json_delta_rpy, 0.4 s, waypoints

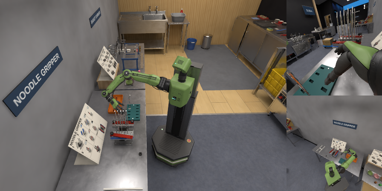R 348 -433 905, -37 65 -66, 75 63 20, 96, tips 15 -12 123, 21 106 124, 4 106 125, -12 107 121. Base. Camera 1170 278 1973, -65 -39 -65, -50 87 -2

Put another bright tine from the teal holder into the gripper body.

{"arm": {"position": {"x": 0.3, "y": -0.5, "z": -10.2}, "rotation": {"roll": 0.1, "pitch": 0.0, "yaw": 0.0}, "thumb": {"thumb_x": 0.5, "thumb_y": -0.1, "thumb_z": -0.1}, "index": {"index_x": 0.0, "index_y": 0.7, "index_z": -0.4}, "middle": {"middle_x": 0.2, "middle_y": 0.6, "middle_z": -0.4}, "ring": {"ring_x": -0.3, "ring_y": 0.6, "ring_z": 0.0}}}
